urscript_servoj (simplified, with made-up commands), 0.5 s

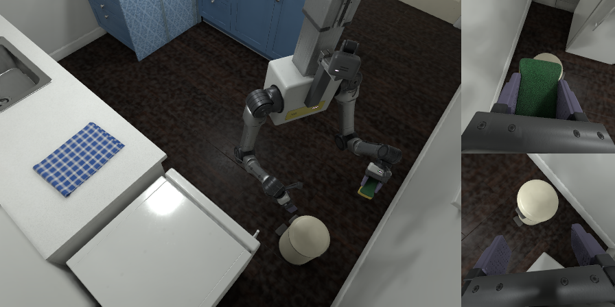R joints 0 8 4 126 40 -99 107, 412 -196 747, 35 51 -79, 94 -15 32, 94. L joints 22 7 -3 120 40 -102 149, 514 151 868, 45 -55 -70, -81 -58 -7, 52. Torso joints 311. Base. Camera 723 -686 2051, -44 21 -87, 37 93 4
right: servoj([-0.0047, 0.1350, 0.0682, 2.1980, 0.6960, -1.7357, 1.8755])
right: rq_move(0)
left: servoj([0.3866, 0.1194, -0.0536, 2.0904, 0.7038, -1.7809, 2.6061])
left: rq_move(115)
set_torso([0.311])
set_base([0.000, 0.000, 0.0000])

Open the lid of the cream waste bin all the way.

right: servoj([0.0038, 0.1358, 0.0692, 2.2056, 0.6988, -1.7484, 1.8846])
left: servoj([0.3953, 0.1189, -0.0529, 2.0944, 0.7062, -1.7920, 2.6136])
left: rq_move(119)
set_torso([0.259])
